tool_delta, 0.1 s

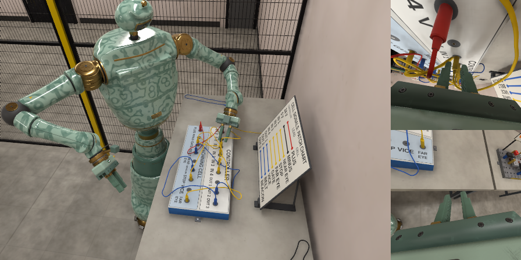R -298 838 620, 55 71 -44, -4 -50 -86, 22. L 113 938 976, -29 67 -68, 92 1 -39, 21. Base. Camera 1024, -2 67 74, 100 2 0

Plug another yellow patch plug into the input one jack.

R500500499 L486499458500500500500 B500500500
